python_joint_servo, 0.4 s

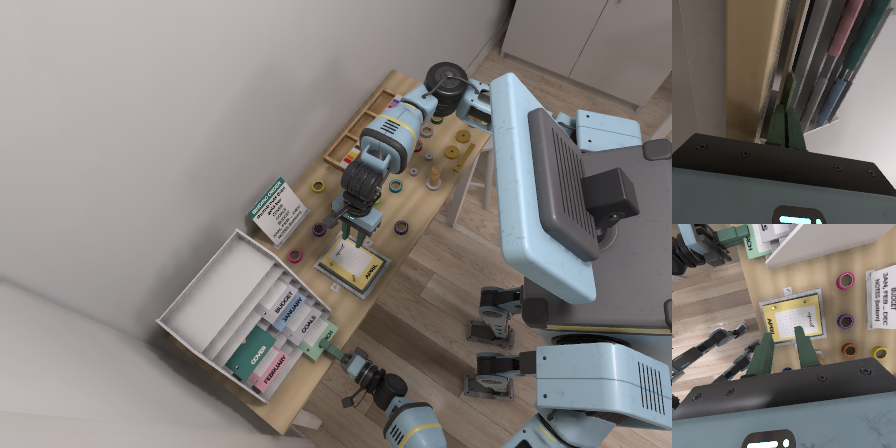R joints 126 24 -94 91 -82 75 2, 545 -41 214, 11 23 -97, 91 -42 0, 30. L joints 63 47 -78 93 99 35 49, 592 192 27, 90 -43 1, 0 2 100, 2. Torso joints 412. Base. Camera 417 404 1224, 16 -42 -89, -98 -18 -9
right.servo_j([2.192, 0.419, -1.649, 1.591, -1.428, 1.301, 0.032])
right.gripper.move(0.030)
left.servo_j([1.101, 0.828, -1.366, 1.628, 1.726, 0.619, 0.860])
left.gripper.move(0.002)
torso.move(0.412)
base.move(0.000, 0.000, 0.000)

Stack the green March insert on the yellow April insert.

left.servo_j([0.990, 1.001, -1.376, 1.822, 1.675, 0.713, 0.864])
left.gripper.move(0.003)
